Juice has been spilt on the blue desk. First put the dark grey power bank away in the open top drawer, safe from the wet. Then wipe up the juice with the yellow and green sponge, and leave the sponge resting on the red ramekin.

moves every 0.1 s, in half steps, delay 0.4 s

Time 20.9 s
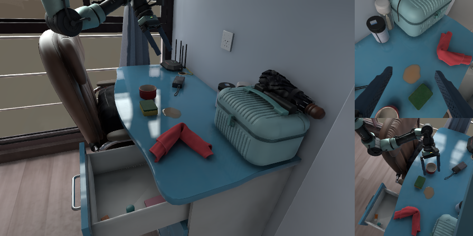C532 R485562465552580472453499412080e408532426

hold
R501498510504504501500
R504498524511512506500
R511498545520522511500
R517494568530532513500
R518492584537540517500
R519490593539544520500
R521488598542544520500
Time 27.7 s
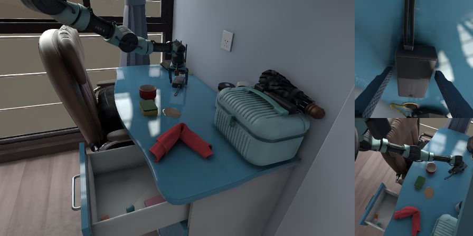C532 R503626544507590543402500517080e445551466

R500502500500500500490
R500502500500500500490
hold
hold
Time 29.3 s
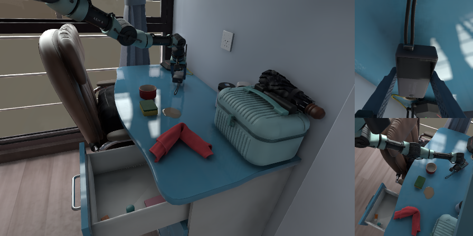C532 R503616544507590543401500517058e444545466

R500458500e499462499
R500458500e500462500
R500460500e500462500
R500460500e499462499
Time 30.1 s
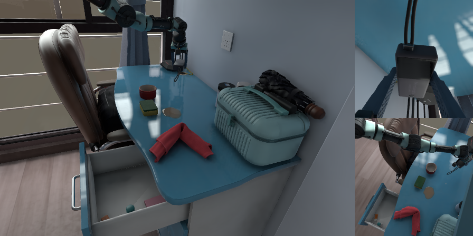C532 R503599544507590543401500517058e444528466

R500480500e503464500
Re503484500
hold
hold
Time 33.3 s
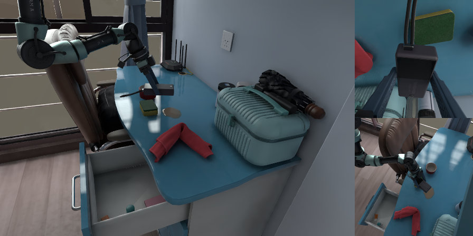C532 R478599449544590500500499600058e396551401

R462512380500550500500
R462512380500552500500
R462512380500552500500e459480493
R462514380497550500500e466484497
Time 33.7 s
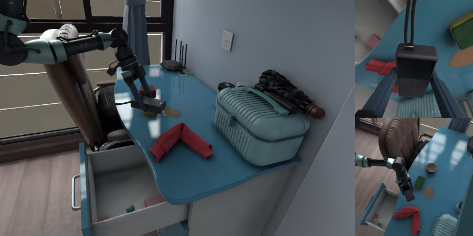C532 R471602422540590483539499592058e385546389

R461518381497548500500e470490507
R462532391500546500500e480498514
R468554408500540500500e494504517
R476574433500530500500e510512518
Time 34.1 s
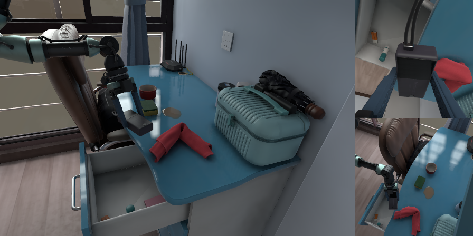C532 R462605394531590469572499569058e374540386

R487590462499516501500e520516517
R496600484497506500500e530520519
R500602497499502499500e535522519
R500602503e541524521
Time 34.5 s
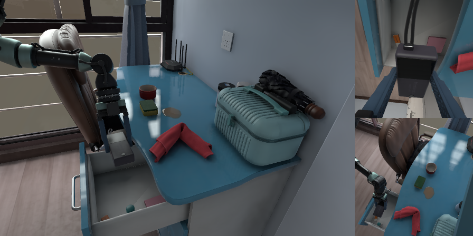C532 R455616372519590461591499542058e370540388

R503600503e548524526
R503600503e556526531
R501598501e566526539
R501584501e566522541
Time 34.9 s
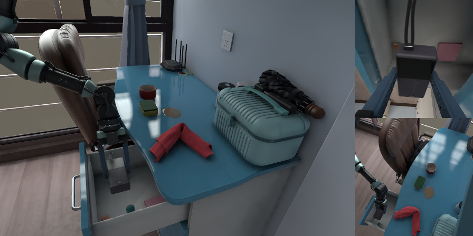C532 R453638368516590459593500536058e376544392

R501562504e559516537
R500538506e541508527
Re518504513
R500502503
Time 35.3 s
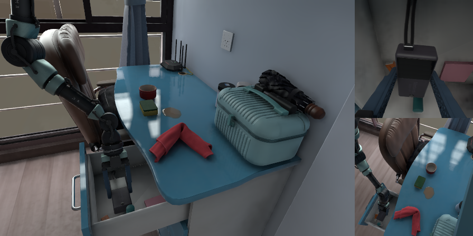C532 R454661368516590459593500537058e389550400

R501498501
hold
hold
R503502497
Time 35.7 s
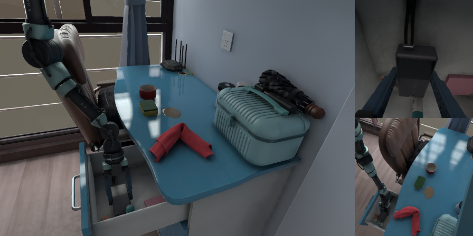C532 R453668368516590459593500537058e398552406

R504508496499498501500
R503510497
R504508499
R501508499
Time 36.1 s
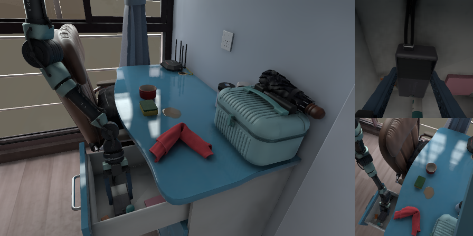C532 R454668368517590459593500537058e398552406

R500510500
R499498501
hold
hold
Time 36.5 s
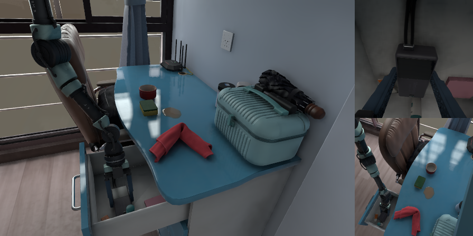C532 R454671368517590459593500538058e402552409

hold
hold
hold
R500500500500500500522
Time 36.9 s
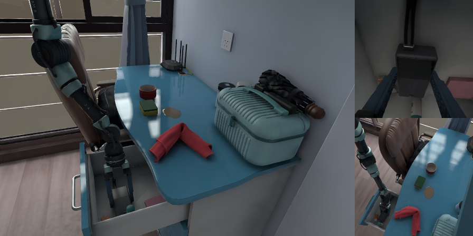C532 R455671368516590459593500538058e402552409

hold
hold
hold
hold
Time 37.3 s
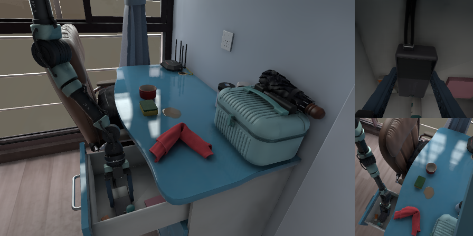C532 R454670368516590459593500538058e402552409

hold
R501480496
R501456496
R499432499
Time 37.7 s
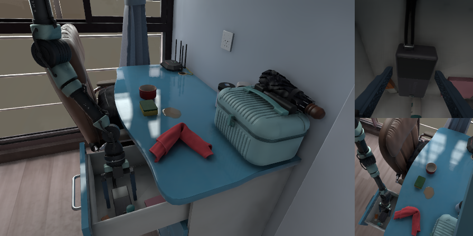C532 R454670368516590459593500538080e402552409

R499412501
R497396503
R499384501e434470459
R500380500e444470463
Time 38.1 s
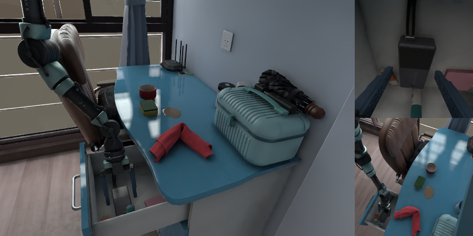C532 R455664367516590459593500538080e396551404

R501378499e453474473
R507378504500492500500e462476476
R517382514499480501500e473476473
R531404531497462503500e489480469
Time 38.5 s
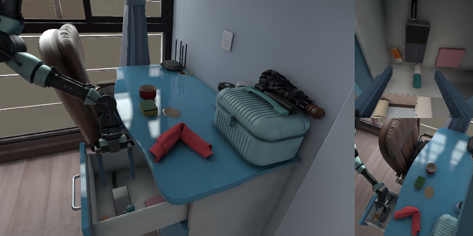C532 R454640368517590459592500538080e380546394

R544430547497446503500e503482463
R548454554497438503500e514486460
R549474558499436504500e523490463
R548488560499438504500e530492465
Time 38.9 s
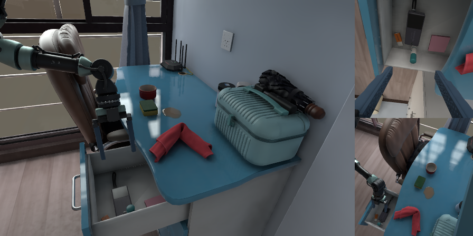C532 R456614371520590462588501548080e371540388

R546494561500438503500e536492465
R544498561500438503500e538490465
R541498561499436501500
R535496561499436501500
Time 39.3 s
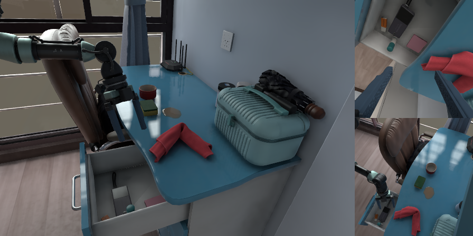C532 R467605384533590473556504583080e373537380

R529496564499438504500
R524496564499438504500e555486468
R519496562500436503500e558480465
R512496564500436503500e560480469
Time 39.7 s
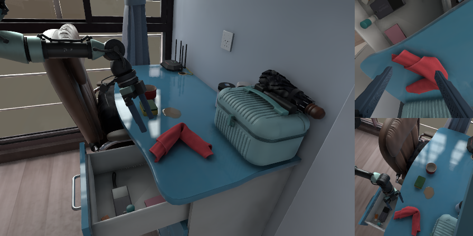C532 R476604398540591491510506599080e382535372

R507498564499438504500e562480475
R500498562499438504500e564478479
R493496564500436503500
R487496564500436503500e550492499
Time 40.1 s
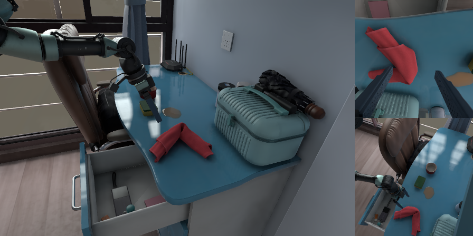C532 R481603412537592509462506592080e394532365

R481496564499438504500e547500510
R478498564499438504500
R477502562499436504500e558496513
R476506561500436503500e549510527
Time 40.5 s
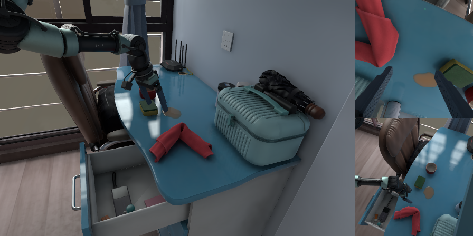C532 R480603426526593524422506563080e408527361

R476510561500438503500e554510531
R477516559499440504500
R480520554500442503500
R484520541500456503500
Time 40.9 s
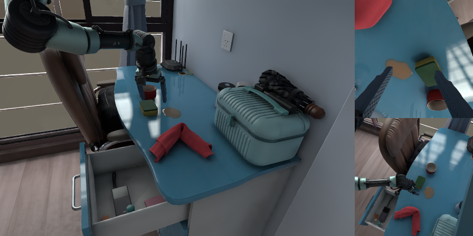C532 R475603440509594532402503519080e420526363

R489518528499470501500
R493510516500484500500
hold
hold
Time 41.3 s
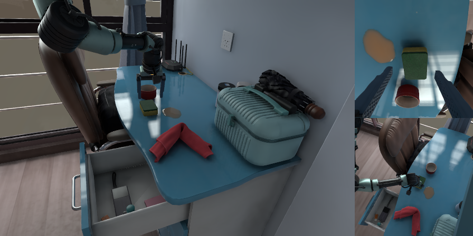C532 R470607453492594532403500474080e433528371

R499516504
R496536513
R493554521
R494564523499500499500
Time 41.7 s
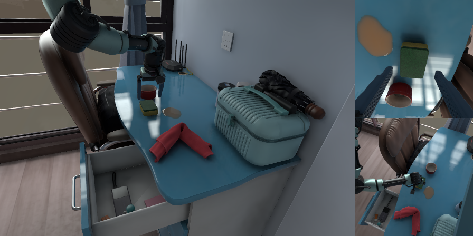C532 R469608456488594531406500465080e438528375

R493554518
R496538513
R500520506501500499500
hold
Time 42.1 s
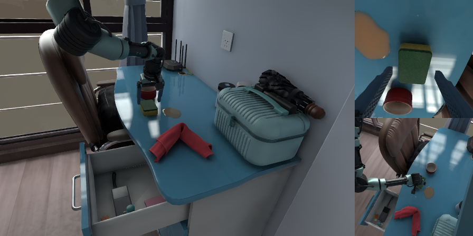C532 R468618459488594531406500465080e437531379

hold
R500498500500500500475
R500500500
hold
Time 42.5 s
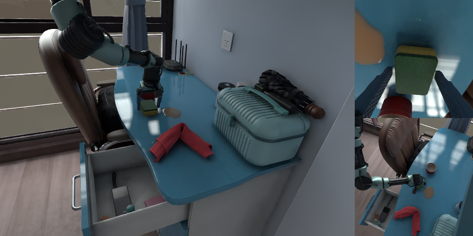C532 R467625461489595531407500464080e437535384

hold
hold
hold
hold
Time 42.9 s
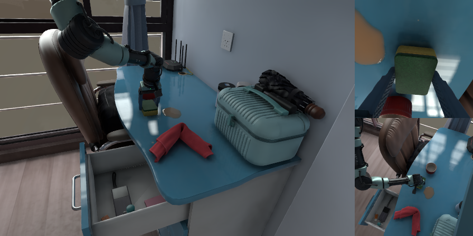C532 R467625461489595531407500464058e437535384

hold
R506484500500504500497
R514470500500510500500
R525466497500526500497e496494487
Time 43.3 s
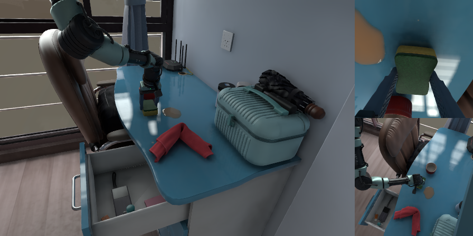C532 R467625461489595531407500464056e437535384

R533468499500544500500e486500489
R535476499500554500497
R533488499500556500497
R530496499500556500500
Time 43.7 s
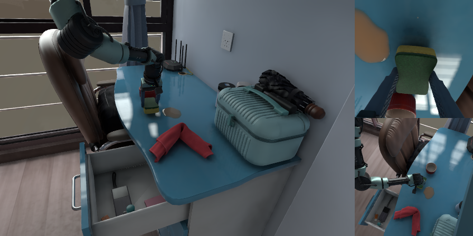C532 R470620461491595531404500470054e437534383

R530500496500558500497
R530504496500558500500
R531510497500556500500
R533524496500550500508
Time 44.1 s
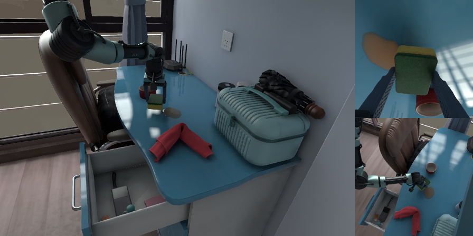C532 R477616461504595532401500511063e432536382

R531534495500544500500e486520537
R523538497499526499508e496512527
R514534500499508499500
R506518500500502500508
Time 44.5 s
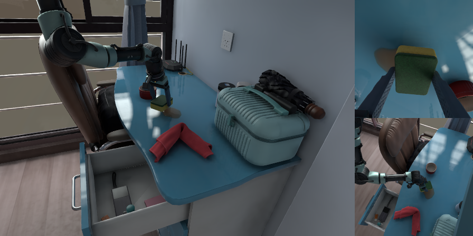C532 R484618460517594528415500552065e424542386

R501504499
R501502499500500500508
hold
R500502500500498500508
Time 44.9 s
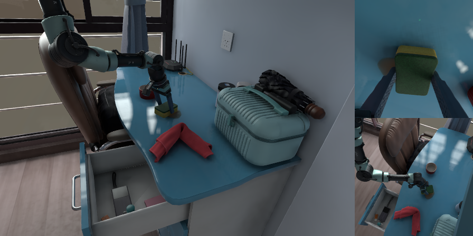C532 R488625460521595524424500565060e423545393

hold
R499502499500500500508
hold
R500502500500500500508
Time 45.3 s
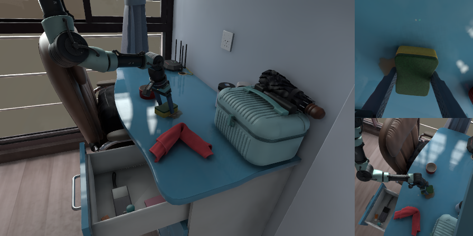C532 R488625460521595525424500565058e423545393

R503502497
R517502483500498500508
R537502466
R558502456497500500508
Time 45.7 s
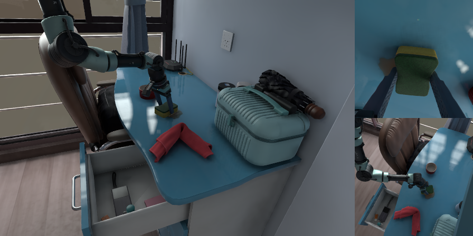C532 R488625460521594525424500566056e423545393

R571502458
R558502482500500500508
R532500510
R497500540500500497508
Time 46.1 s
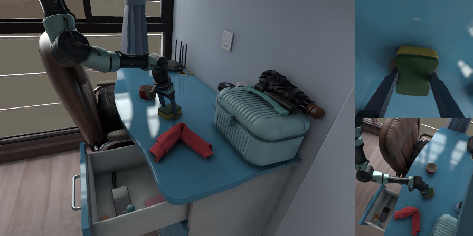C532 R494625455521594525424500565054e424544392

R461502563
R433502569500498500508
R420502559
R431502535500500500508
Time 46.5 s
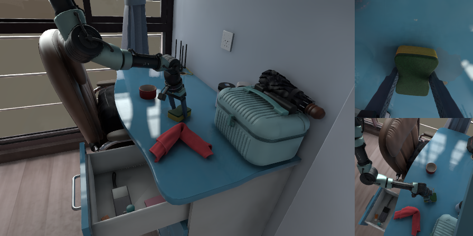C532 R504625453521595524425500566052e433541394

R449504505
R485504473500498503508
R520502446e510486468
R553502431499500501508e527480470
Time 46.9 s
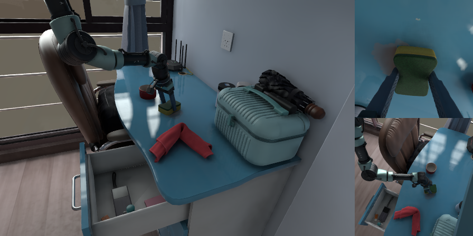C532 R490625466522594525424501565051e427545398

R572504431
R574504452500500500508
R562502478
R531500511499500499508
